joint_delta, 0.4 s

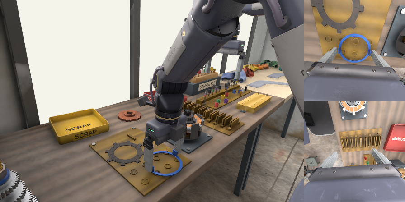R joints -14 25 -6 76 -17 82 -79, 507 -213 215, 0 0 -100, 100 0 0, 110. L joints -12 35 0 102 -26 50 30, 460 142 31, 0 0 -100, 0 -100 0, 110. Torso joints 430. Base. Camera 167 490 377, 66 -65 -37, -69 -72 4

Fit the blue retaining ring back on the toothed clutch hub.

L500501500497501502499478 B500500500
